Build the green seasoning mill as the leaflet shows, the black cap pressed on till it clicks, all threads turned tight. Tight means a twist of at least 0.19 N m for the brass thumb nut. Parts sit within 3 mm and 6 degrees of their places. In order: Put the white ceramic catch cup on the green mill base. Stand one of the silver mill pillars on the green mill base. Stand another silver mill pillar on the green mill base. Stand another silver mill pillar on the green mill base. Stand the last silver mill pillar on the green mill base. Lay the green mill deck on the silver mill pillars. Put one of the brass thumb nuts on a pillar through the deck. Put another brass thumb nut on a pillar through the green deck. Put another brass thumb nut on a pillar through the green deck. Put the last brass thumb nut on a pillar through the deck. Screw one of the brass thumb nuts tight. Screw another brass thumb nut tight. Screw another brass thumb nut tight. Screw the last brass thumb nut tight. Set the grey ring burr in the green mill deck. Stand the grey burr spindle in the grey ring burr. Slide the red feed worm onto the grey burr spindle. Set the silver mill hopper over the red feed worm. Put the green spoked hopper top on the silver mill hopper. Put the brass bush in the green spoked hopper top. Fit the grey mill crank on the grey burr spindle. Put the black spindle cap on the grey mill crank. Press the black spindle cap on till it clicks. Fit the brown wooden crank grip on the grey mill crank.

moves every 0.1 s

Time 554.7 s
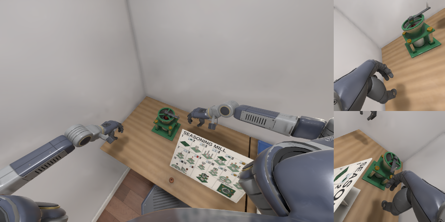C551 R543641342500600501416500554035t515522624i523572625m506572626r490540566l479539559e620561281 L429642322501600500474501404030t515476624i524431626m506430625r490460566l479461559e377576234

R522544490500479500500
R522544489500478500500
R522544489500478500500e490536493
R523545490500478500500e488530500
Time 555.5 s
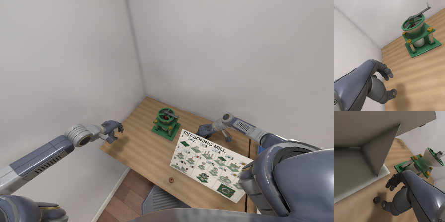C551 R563680334499600500400499494035t515522624i523572625m506572626r490540566l479539559e611589278 L429642322501600500474501404030t515476624i524431626m506430625r490460566l479461559e377576234

R509516496500492499500
R505507498501496499500
hold
R500499499500500500500
hold
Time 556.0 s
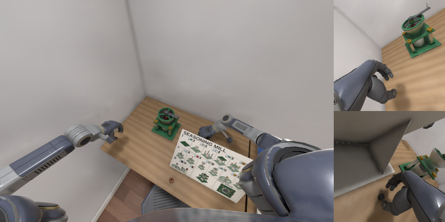C551 R565683334500600500401500488035t515522624i523572625m506572626r490540566l479539559e609591279 L429642322501600500474501404030t515476624i524431626m506430625r490460566l479461559e377576234

R500500500
R500503500
R499505499
R498510499
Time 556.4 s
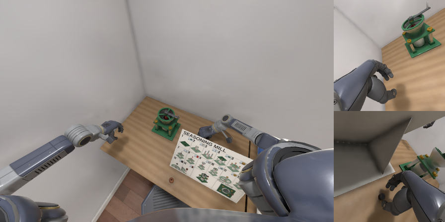C551 R565685334500600500401500489035t515522624i523572625m506572626r490540566l479539559e609592280 L429642322501600500474501404030t515476624i524431626m506430625r490460566l479461559e377576234

R498515500
R499517500
R500515500
R499510499
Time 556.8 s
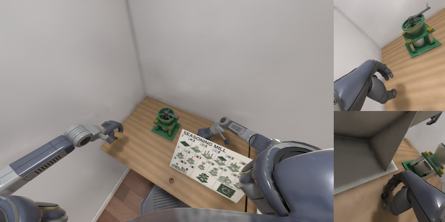C551 R564691335500600500401500488035t515522624i523572625m506572626r490540566l479539559e605596281 L429642322501600500474501404030t515476624i524431626m506430625r490460566l479461559e377576234

R500505499
R500502499
hold
hold
hold
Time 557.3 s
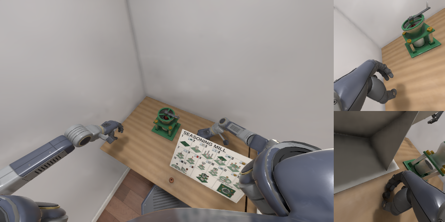C551 R564693335500600500401500489035t515522624i523572625m506572626r490540566l479539559e604597281 L430642322501600500474501404030t515476624i524431626m506430625r490460566l479461559e377576234

hold
hold
R499499499
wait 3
Rt500505500i500495500m500494500
hold
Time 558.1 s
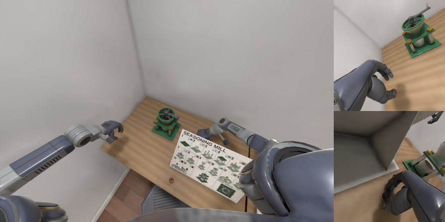C551 R564693335500600500401500489033t515523624i523571625m506571626r490540566l479539559e604597281 L429642322501600500474501404030t515476624i524431626m506430625r490460566l479461559e377576234

Ri500495500m500494500
Rt500504500i500495500m500494499
Rt500504500i500495500m500494500
Ri500495500m500495500
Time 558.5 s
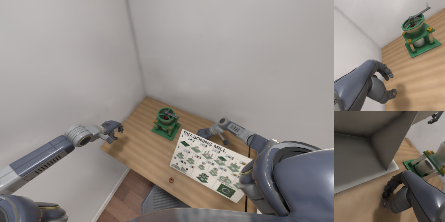C551 R564693335500600500401500489020t515529624i524564625m506563625r490540566l479539559e604597281 L429642322501600500474501404030t515476624i524431626m506430625r490460566l479461559e377576234

Rt500504500i500495500m500495500
Rt500499500i500497500m500494500
Rt500505499i500498499m500498499
Rt501511497i499497499m500497498r500500497l500501498
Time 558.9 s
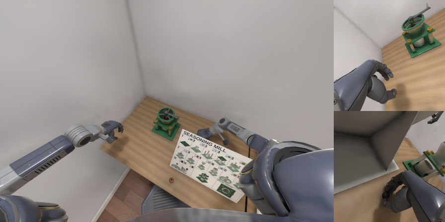C551 R564693335500600500401500489017t515528625i524561626m506559626r490540566l479539559e604597281 L430642322501600500474501404030t515476624i524431626m506430625r490460566l479461559e377576234

Rt501512497i499497499l501500497
R500500499r500500497
R500498499i499494498m500495498r500500497l501501498
R500494499r500500497l501500498e504495502
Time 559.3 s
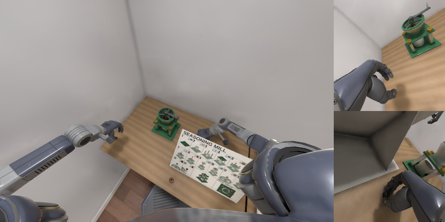C551 R564693335500600500401500489015t516531624i523562626m506560625r490540562l479539556e604597281 L429642322501600500474501404030t515476624i524431626m506430625r490460566l479461559e377576234

R499486499500501500500l500500498e508490501
R496476501m500495498r500500497l500500498
R493466503500502500500
R489459504500503500500r500501497l500501498
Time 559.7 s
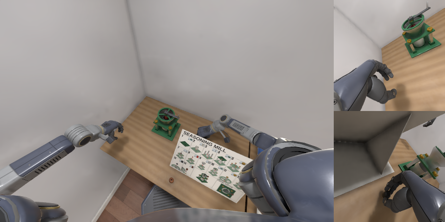C551 R562683335500600500400500490015t516531624i523561625m506560625r490540559l479540554e609591280 L429642322501600500474501404030t515476624i524431626m506430625r490460566l479461559e377576234

R486454506500504500500e514476501
R484451507500504500500e513473505
R483451507500504500500t500511497r499501499l500501499e511474506
R483451508500504501500t500512496i499494498m500494497l500501499e508475507
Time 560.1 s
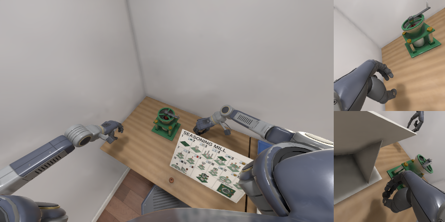C551 R555662339500600500400500496015t516531624i523561625m506560625r490541557l479541552e614580281 L429642322501600500474501403030t515476624i524431626m506430625r490460566l479461559e377576234

R483450508500505501500e506474508
R483451507500505500500t500512497r500501499l500501499e505474508
R482454507500504500500t500510497m500495498e502476511
R479459509500504500500t500510498i500495499r500501499e499478514
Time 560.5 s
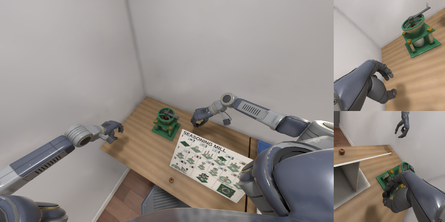C551 R549644342500600500400500502014t515531624i523561625m507559625r490542556l478542551e617569285 L429642322501600500474501404030t515476624i524431626m506430625r490460566l479461559e377576234

R474467512500504500500e494483519
R468479515500504501500e488489525
R463489518500504501500e482492531
R459495520500504500500
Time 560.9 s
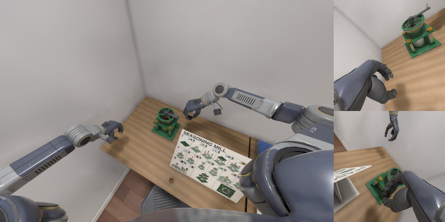C551 R534631349500600500400500509015t515530624i524561626m507559625r490543556l478542551e612562296 L429642322501600500474501404030t515476624i524431626m506430625r490460566l479461559e377576234

R456498521500505500500
R454500521501505500500
R455500521501504500500e466500532
R456500520500504500500t501513496i498494498e464498530
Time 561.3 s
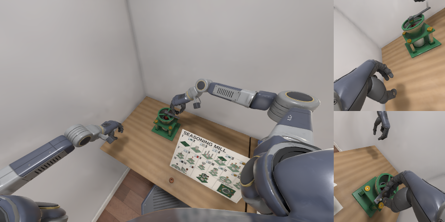C551 R514631358500600499401500516015t515530624i524561626m507559625r490543556l478542551e599562310 L430642322501600500474501404030t515476624i524431626m506430625r490460566l479461559e377576234

R461502518501504501500t501514496m499494498e465499526
R469506514501503501500t501515496i498493498
R480507510501502500500
R490506504m500493497
